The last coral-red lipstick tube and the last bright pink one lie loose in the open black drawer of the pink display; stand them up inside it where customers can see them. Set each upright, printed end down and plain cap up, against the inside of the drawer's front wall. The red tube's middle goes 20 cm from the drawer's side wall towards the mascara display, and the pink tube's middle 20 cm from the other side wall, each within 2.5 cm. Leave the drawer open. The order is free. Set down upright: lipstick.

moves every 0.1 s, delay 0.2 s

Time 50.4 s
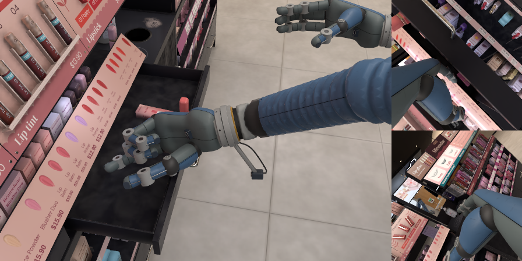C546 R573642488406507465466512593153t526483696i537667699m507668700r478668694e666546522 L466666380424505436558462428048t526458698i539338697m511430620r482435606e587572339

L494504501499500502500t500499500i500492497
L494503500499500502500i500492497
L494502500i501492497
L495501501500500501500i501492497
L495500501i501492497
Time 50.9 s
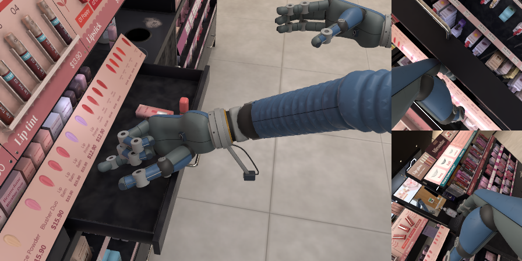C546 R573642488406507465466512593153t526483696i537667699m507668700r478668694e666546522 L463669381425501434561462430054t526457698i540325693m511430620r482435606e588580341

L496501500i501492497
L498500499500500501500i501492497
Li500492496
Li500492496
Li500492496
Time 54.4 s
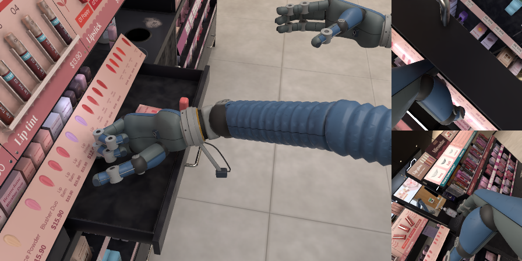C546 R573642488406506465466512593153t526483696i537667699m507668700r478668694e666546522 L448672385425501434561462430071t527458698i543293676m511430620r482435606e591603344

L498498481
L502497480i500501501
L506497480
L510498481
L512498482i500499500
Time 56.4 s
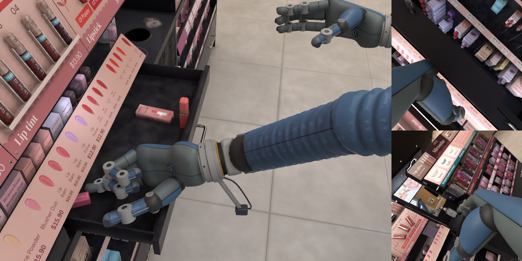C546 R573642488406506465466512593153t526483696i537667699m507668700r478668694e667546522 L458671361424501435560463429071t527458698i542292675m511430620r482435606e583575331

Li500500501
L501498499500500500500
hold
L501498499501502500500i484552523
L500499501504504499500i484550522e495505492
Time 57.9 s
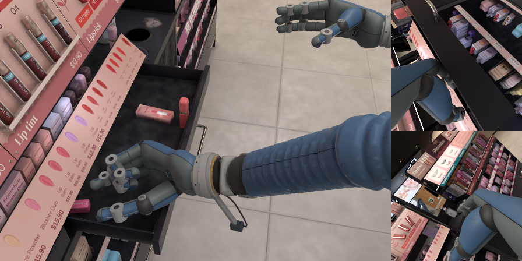C546 R573642488406506465466512593153t526483696i537667699m507668700r478668694e667546522 L455675370410525465532482407037t527459698i527363700m511430620r482435606e577567310

L495502508511513492500i500511500e490523458
L495501507510511492500t500502500i500512500e492525462
L496501506509511493500i500512500
L496501505507510494500i501512500
L495503504506509494500t500498500i500501500
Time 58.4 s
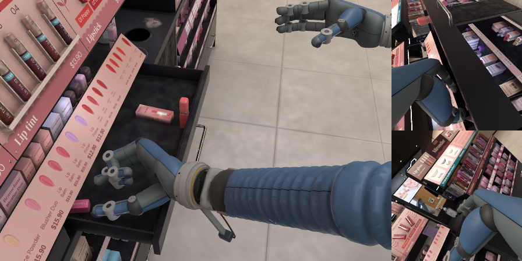C546 R573642488406507465466512593153t526483696i537667699m507668700r478668694e667546522 L453678375409540485513493401033t527464698i527381700m511430620r482435606e574572293

L494505504505507495500t500492499i500504499m500500498r500500499
L493506502505505496500t500496500i500505500m500499500r500500501
L494507501t500496500i500505500
L496506499502502499500i500504500r500500501
Lt500497500i500504499m500500499r500500499
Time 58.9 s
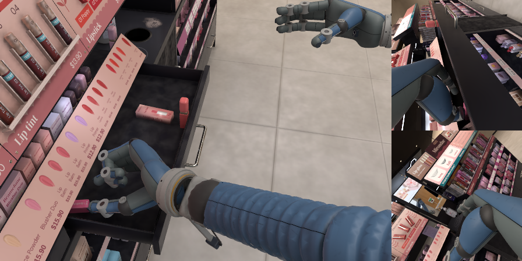C546 R573642488406507465466512593153t526483696i537667699m507668700r478668694e667546522 L450681378412547496504499400024t527459698i528389700m511430619r482436607e573582285

Lt500491498i501510498m500500495r500500496
Lt500499500i500503500m499500500r500500499
Lt500494499i501506499m500500498r500500497
Lt499505501i499496501m500500503r500500502
L501498499t500504501m500500502
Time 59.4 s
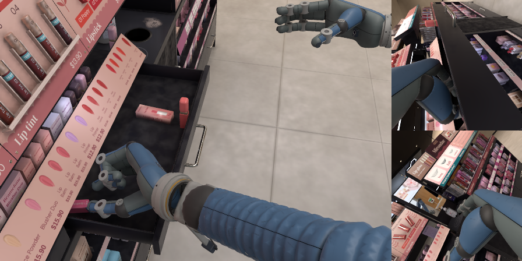C546 R573642488406506465466512593153t526483696i537667699m507668700r478668694e667546522 L449682378412547497503500400016t527454697i528396699m511430618r482435605e573585283

hold
L502500499501497501500
L502501498500494502500
L502503497500493503500
L499502497500493503500
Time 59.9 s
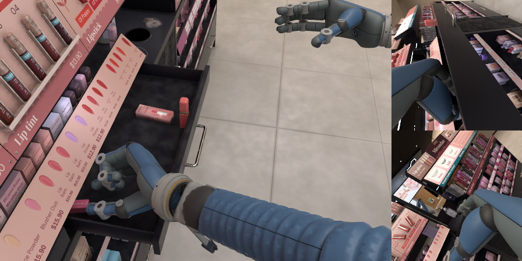C546 R573642488406506465466512593153t526483696i537667699m507668700r478668694e667546522 L449683377412547495506500400021t526458698i528393700m511430619r482435606e573584285

L497502496500494502500
L496502497500496501500
L496502496499497501500
L496502497499498501500
L496502498
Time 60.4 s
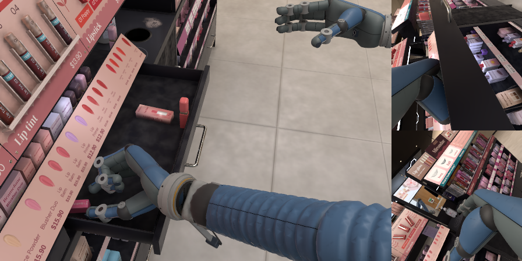C546 R573642488406507465466512593153t526483696i537667699m507668700r478668694e667546522 L448684376411544488513501401021t527458698i528393700m511430619r482435606e573583291

L495501498500499501500
L495501497
L496502497500499500500
L496502497500499500500
L495501498i500499500
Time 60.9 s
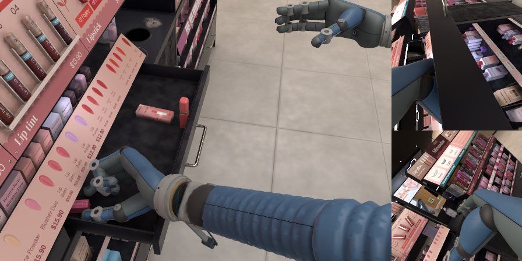C546 R573642488406507465466512593153t526483696i537667699m507668700r478668694e667546522 L445686375411543486515500401021t527458698i528393700m511430619r482435606e573586293

L495501498m499500500
L496501499
L497500498
hold
hold
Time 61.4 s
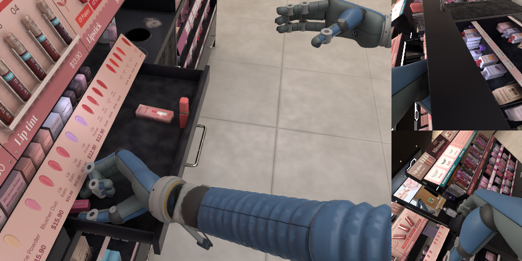C546 R573642488406507465466512593153t526483696i537667699m507668700r478668694e667546522 L443687375411543486516500401021t527458698i528392700m510430619r482435606e573588295

hold
Lt500495500i501504500
hold
Lt500495500
Lt500496500i500505500m501500500
Lt500496500
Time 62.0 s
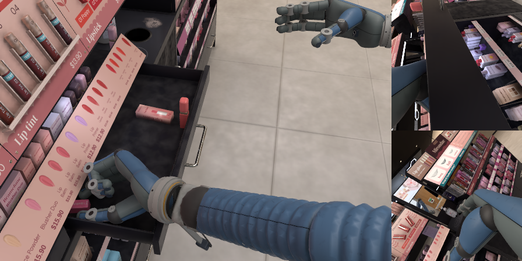C546 R573642488406506465466512593153t526483696i537667699m507668700r478668694e667546522 L442687375411543486516500401015t527453698i529394700m510430619r482435606e573589294

Lt500496500i500505500
Lt500496500i500506500
Lt500496500i501506500
Lt500496500i501507500
Lt500496500i501508500
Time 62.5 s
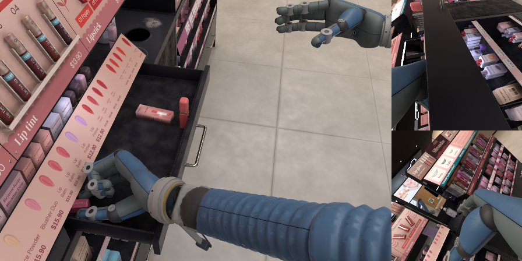C546 R573642488406506465466512593153t526483696i537667699m507668700r478668694e667546522 L442687375411543486516500401007t526448698i528399701m511430619r482435606e573589294

Lt500498499i501505498
Lt500495498i501508497m500500497r500500497
Lt501491497i502510496m500501495r500500495
Lt501490497m500501495
L506498500500501499500m500500495r500500495
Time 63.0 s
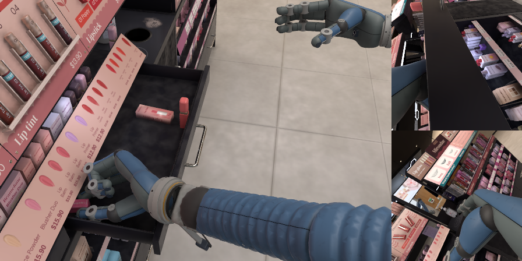C546 R573642488406506465466512593153t526483696i537667699m507668700r478668694e667546522 L442687375411543486516500401005t526447698i529402700m511430617r482435603e573589294

L511497501501504496500m500500495r500500495
L519496503501507493500m500500495
L525495504501510490500i501510497m500500495r500499496
L530495506500512488500m500500495r500499496
L532495507500513487500
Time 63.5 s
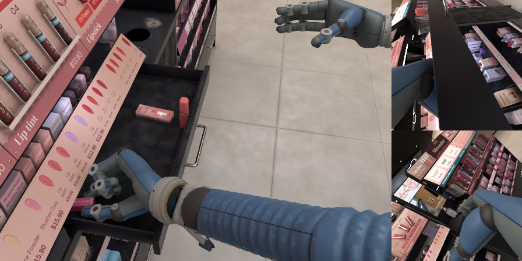C546 R573642488406506465466512593153t526483696i537667699m507668700r478668694e667546522 L447687376413548492510500400004t526446697i529402700m511430609r482435597e573586289

L531495507500512488500m500500495r500499496
L528495506500511489500
L525496506500510490500m500499497r499498498
L522496505500509491500m500498498r499498499
L518497504500508493500
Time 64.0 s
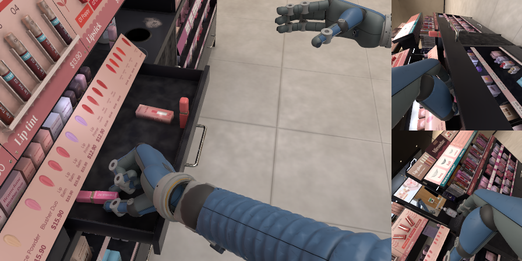C546 R573642488406506465466512593153t526483696i537667699m507668700r478668694e667546522 L459686380422562505493500400004t526446698i529403700m511430603r482433591e573584277

L515497503500506495500
L511498502500504496500
hold
L504498500500501499500
hold
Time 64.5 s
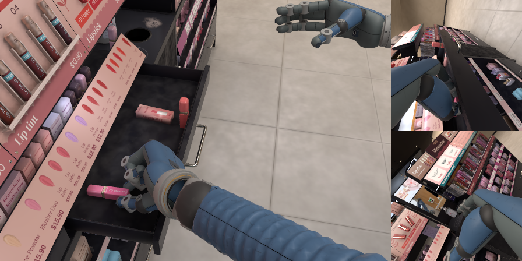C546 R573642488406506465466512593153t526483696i537667699m507668700r478668694e667546522 L465686382427568511485500401005t526446698i529403700m511428601r481432591e573587273

hold
L501499499t501493498i501507498
L500499499t500498500i500502500
Lt500501500i500499500
L499499499t500502500i500498500
L495498500t500503500i499496500
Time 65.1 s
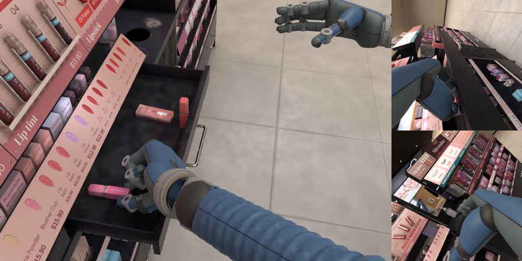C546 R573642488406506465466512593153t526483696i537667699m507668700r478668694e667546522 L465686382428568511485500401007t526448698i529402700m511428601r481432591e573587273

L489498501t500504500i499495500
L481498502t500509500i498490500m500502508r500502507
L476498503500499500500i499490500m500501506r501504510
L475498503i499491500m499501512r501504511
L476498503i500497500m499500507r500501508
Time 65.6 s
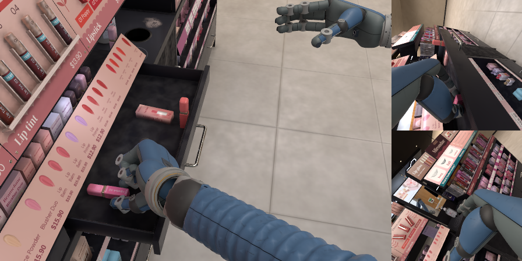C546 R573642488406507465466512593153t526483696i537667699m507668700r478668694e667546522 L459686383428568511485500401019t526457698i528393700m511430607r481434597e573592277

L480498502i500501500m499499506r500500506
L483498502m500500504
L487499501i500503500m500500504
L490499500i500503500m500500504
L495499500500499501500m500500503
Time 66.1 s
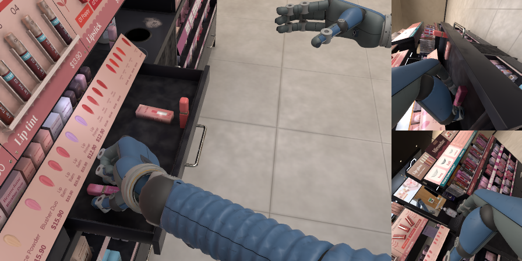C546 R573642488406507465466512593153t526483696i537667699m507668700r478668694e667546522 L450686384428569511485500401022t526458698i528390700m511430616r482436606e573600286

L499499499
Lt501496499i501504499m500500499r500500499
Lt501493499i501507499m500500495r500500495
Lt501494499i501506499
Lt501495499i501505499m500500495r500500495
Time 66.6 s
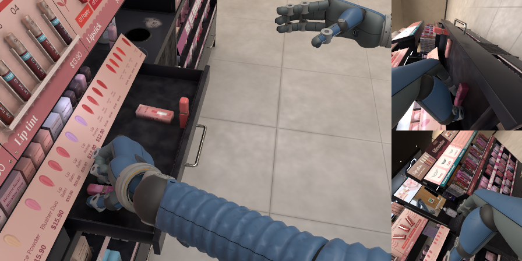C546 R573642488406506465466512593153t526483696i537667699m507668700r478668694e667546522 L448686385428568511486501401018t526456697i528394699m511430617r482436604e574602288

Lt501495499i501505499m500500495r500500495
L503499498m500500495
L507497497499500495500t500497500m500500495r500499496
L511496497498500490500t500498500i501504499m500500495r500499496
L513495496497500485500t500498500m500500495r500499496
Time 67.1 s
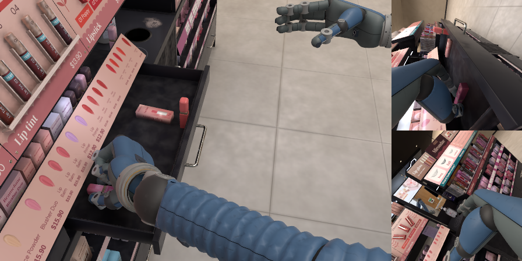C546 R573642488406506465466512593153t526483696i537667699m507668700r478668694e667546522 L448686385428569511486501401008t527449696i529399699m511430609r482435597e574601288

L513494497497500485500t500498500i500503500m500500495r500499496
L510493498497500489500m500499496r500498497
L507492499t500497500i500503500m500498497
L505489499t500496499i500504499r499498498
L503486498t500498500i500502500
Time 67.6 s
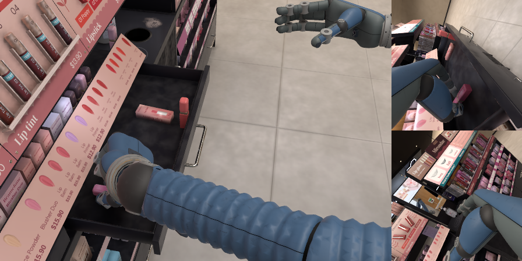C546 R573642488406507465466512593153t526483696i537667699m507668700r478668694e667546522 L453685384442581509485500401007t527448697i529402699m511429601r482433591e574599296

Lt500501500i500499500m500500502r500499501
L503492498m500501504r500501503
Li500501500m500501505r500501504
Lt500499500m500501504r500501503
L503497498m500500503r500501502
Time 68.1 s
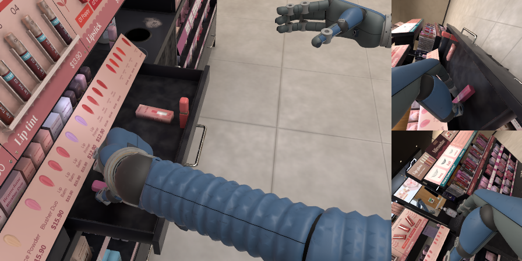C546 R573642488406506465466512593153t526483696i537667699m507668700r478668694e667546522 L453682384442581508486500401008t527449697i529400699m511429604r481432593e573596295

Li500501500r500501502
hold
hold
L503496498
hold
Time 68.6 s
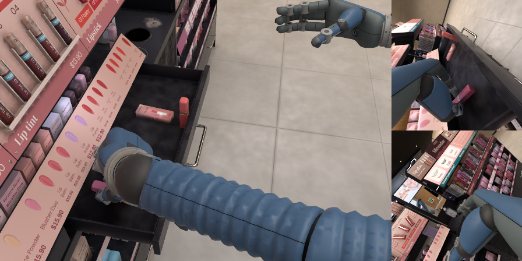C546 R573642488406506465466512593153t526483696i537667699m507668700r478668694e667546522 L453682384442581508486500401007t527448697i529401699m511429607r481434596e573596295

Lm500500501
hold
hold
L508495503501500504500
L513493508502500508500m500500501r500500501
L520490515504500513500
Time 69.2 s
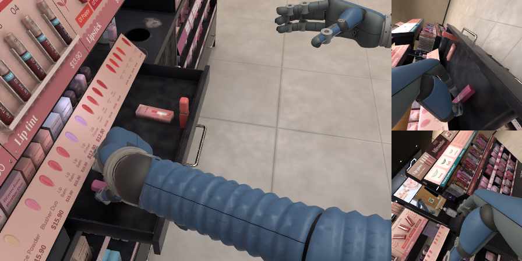C546 R573642488406506465466512593153t526483696i537667699m507668700r478668694e667546522 L453682384441580508486500401007t527448697i529401699m511429608r481434596e573595294

L525487519505501516500m500500502
L529486523506502518500
L532484527506502520500m499500500
L532485528507502521500i500502500
L532485528507503520500t500499500m500500498r500500499
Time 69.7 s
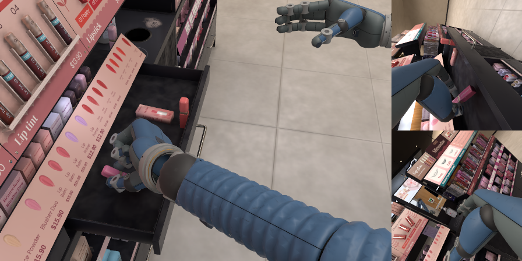C546 R573642488406506465466512593153t526483696i537667699m507668700r478668694e667546522 L461677393424564513486503401007t527448697i529401699m511429609r481434597e573585280

L530488524506503518500t500498500m500500498e500513498
L528490521506503516500i500502499r500499498
L527496514504502512500m500500499
L527502506503501507500t500497500
L524505500i500502500
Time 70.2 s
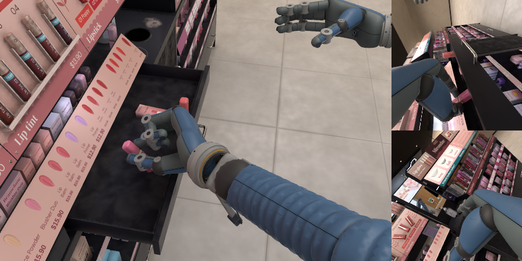C546 R573642488406506465466512593153t526483696i537667699m507668700r478668694e667546522 L472672403410540519482507402007t527448697i529402699m511429607r481433595e573584279

L520505497
L513503497
Li501504499
L505498498
L507495498500501499500i500503500m500500501r500501501
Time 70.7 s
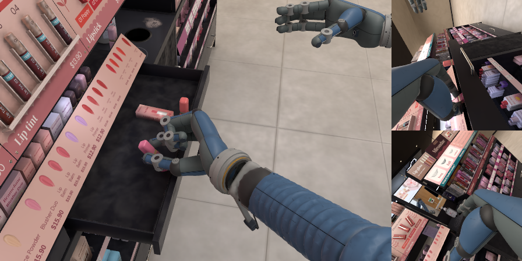C546 R573642488406506465466512593153t526483696i537667699m507668700r478668694e667546522 L479674403409537520481508402006t527447698i529401700m511429607r481433595e573584277

L512491497499501495500m500500502r500501502
L515488497498500488500
L517487496497500483500i501504499m500500502
L517489496496500479500
L516492496496500480500
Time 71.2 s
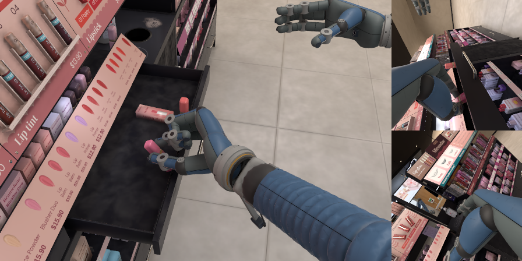C546 R573642488406506465466512593153t526483696i537667699m507668700r478668694e667546522 L484672403414546520482508402006t527447698i529402700m511430609r481434596e574576277

L513494497496500482500
L510498497497500487500t500496499
L507502498498500491500t500495499i500504499m500500499
L504503498499499495500r500500499
Lm500500498
